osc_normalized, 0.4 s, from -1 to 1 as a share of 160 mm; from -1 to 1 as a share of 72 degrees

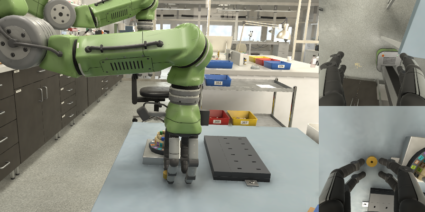R 505 -245 18, -4 -1 -100, 0 100 -1, 32, tips 18 -24 146, 18 24 147, -18 24 147, -18 -24 147. L 453 332 157, 0 0 -100, 0 -100 0, 126, tips 18 74 147, 18 -74 147, -18 -74 147, -18 74 147. Base. Camera 413 -821 298, 8 97 -24, 100 -8 2

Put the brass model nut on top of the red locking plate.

[-0.004, -0.009, -0.002, 0.005, -0.021, -0.048, 0.49, 0.000, 0.000, 0.000, 0.000, 0.000, 0.000, 0.000, 0.000, 0.000, 0.000, 0.000, 0.000, -0.002, -0.001, 0.002, 0.000, 0.000, 0.000, -1.00, 0.000, 0.000, 0.000, 0.000, 0.000, 0.000, 0.000, 0.000, 0.000, 0.000, 0.000, 0.000, 0.000, 0.000, 0.000]
